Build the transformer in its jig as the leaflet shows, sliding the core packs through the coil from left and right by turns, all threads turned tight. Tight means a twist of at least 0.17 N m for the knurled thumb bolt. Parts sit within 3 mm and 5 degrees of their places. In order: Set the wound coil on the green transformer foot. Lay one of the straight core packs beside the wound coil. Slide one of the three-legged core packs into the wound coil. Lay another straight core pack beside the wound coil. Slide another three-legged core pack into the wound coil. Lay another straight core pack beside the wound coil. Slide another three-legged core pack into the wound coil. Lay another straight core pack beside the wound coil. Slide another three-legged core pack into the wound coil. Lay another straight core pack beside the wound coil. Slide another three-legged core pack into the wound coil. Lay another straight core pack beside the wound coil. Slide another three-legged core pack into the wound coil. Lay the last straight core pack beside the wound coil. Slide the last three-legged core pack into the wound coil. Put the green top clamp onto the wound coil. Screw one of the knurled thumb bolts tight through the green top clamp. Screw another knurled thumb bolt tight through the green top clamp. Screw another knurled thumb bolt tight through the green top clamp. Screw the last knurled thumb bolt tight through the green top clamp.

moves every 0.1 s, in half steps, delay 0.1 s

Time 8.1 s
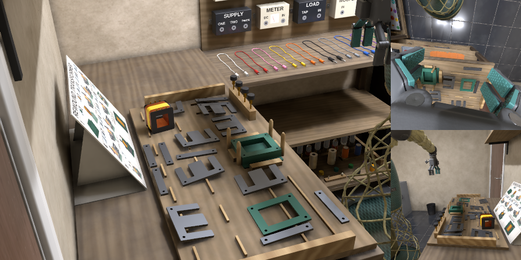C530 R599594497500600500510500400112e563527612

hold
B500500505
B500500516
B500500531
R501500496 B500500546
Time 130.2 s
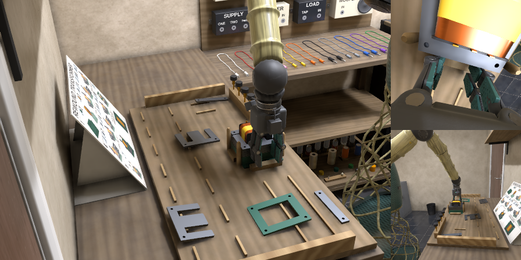C530 R539665501500600500596500529047e545526590

hold
hold
R505498491500492500500
R512494481500480500500
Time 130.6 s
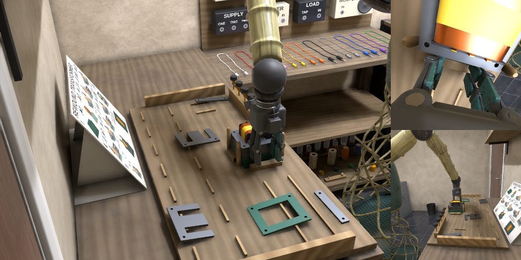C530 R539665502500600500596500529046e544526591

R516494477501460501500
R520496475501440501483
R522498476500432500500
R522498479500432500500
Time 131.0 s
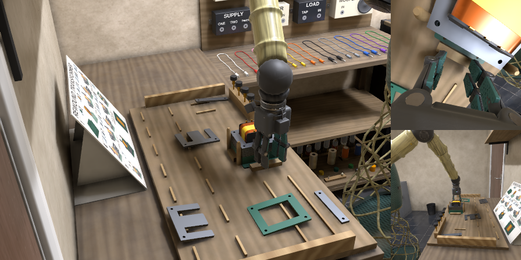C530 R543664497500600500580500560035e543530590

R522498479500432500500
R522498479500432500500
R522500479501430499500
R520498481500432500500
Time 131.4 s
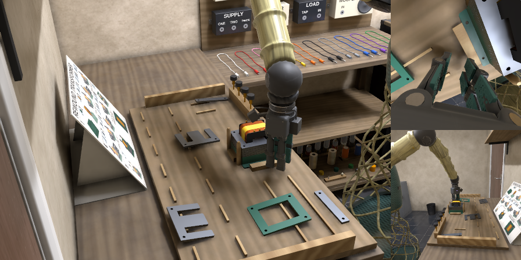C530 R547663493500600500545500589029e541534589

R522498479499432499500
R522498479500432500500
R520498481500432500500
R522500479500430500500
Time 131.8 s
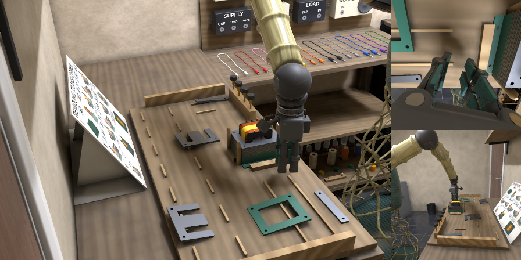C530 R552663488500600500494500600029e539539588

R520498481500432500500
R522498479500432500500
R520498478500432500500
R519500479500432500500
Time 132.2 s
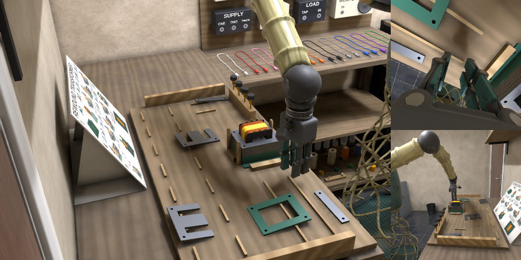C530 R556663484500600500445500583029e538543586

R522498479500430500500
R523500481500430500500
R522498479500432500500
R520498481500432500500
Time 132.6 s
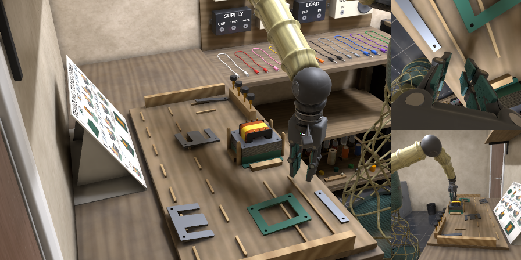C530 R561662480500600500410500544029e537548583

R522498479500432500500
R520498481500432500500
R518498481500436500500
R515500484500446500500
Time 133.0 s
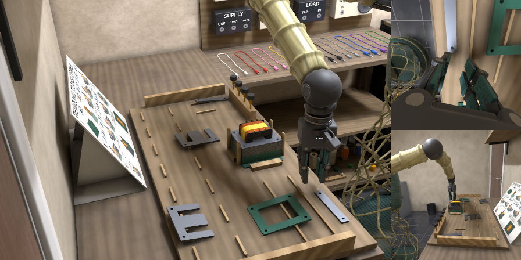C530 R565662475500600500400500494029e537552579

R511500491500468500500
hold
hold
R500500500
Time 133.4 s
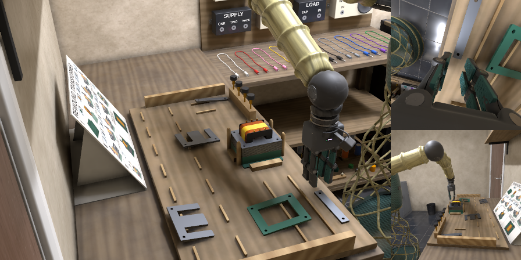C530 R567662473500600500405500468029e537553578

R500502500
R500514500
R500526500
R500532500500500497500
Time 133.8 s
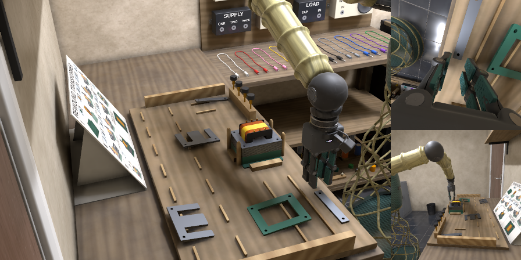C530 R567665473500600500405500469030e537555577

R500530500
R500524503
R501516501
R501508501
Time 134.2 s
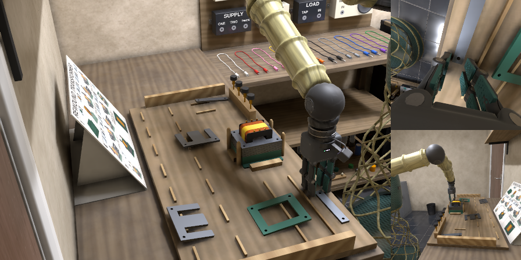C530 R567670473501600500405501469029e537558576

R500504500
hold
R500500500500500500480
hold
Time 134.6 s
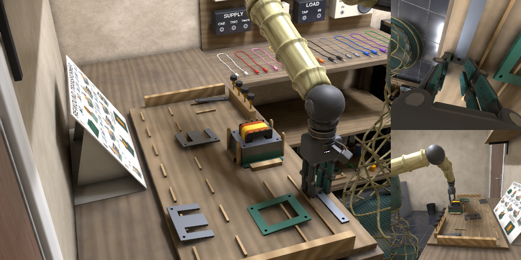C530 R567671473501600500405501469029e537559576

hold
hold
hold
hold
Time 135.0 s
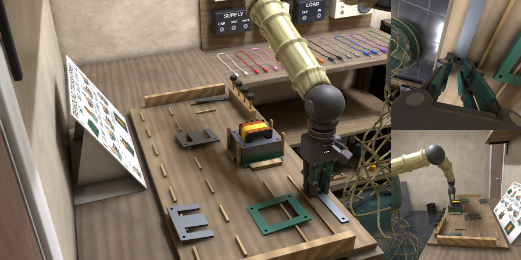C530 R567671473501600500405501469019e537559576

R497484503500494500500
R486466509500486500500
R466454523499468501500
R445450536499450501500
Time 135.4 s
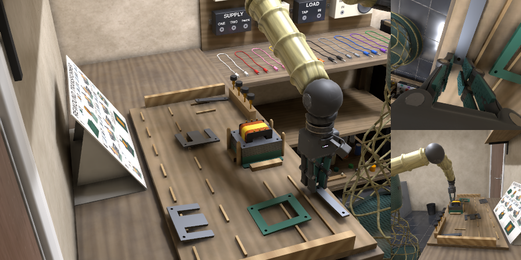C530 R565666475501600500408501461019e536557578

R431448545500442500500
R430448547501442499500
R430450547500442500500
R430450547501442501500
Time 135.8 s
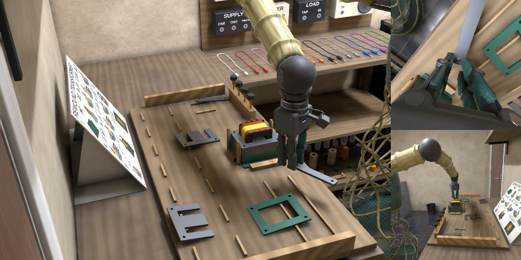C530 R550655485501600500433500426019e532554593

R428448548501440501500
R430450547500440500500
R430450547500442500500
R431452545500442500500
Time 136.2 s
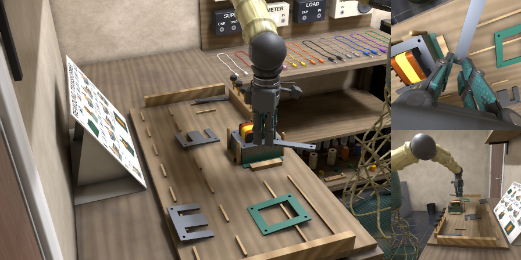C530 R535644495500600500472500404019e530553609

R434466542500440500500
R441488538501442501500
R466526523501452501500
R489556506500462500500
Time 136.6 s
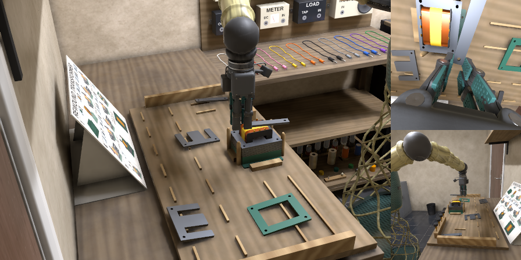C530 R521641504500600500519500402019e528555621

R501554499500480500500
R501534499500494500500
R503514500
R503504500
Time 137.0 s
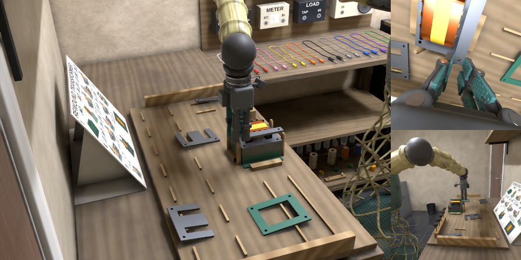C530 R521649504500600500528500404019e527560620

R501500499
hold
hold
R500506503
R499514504
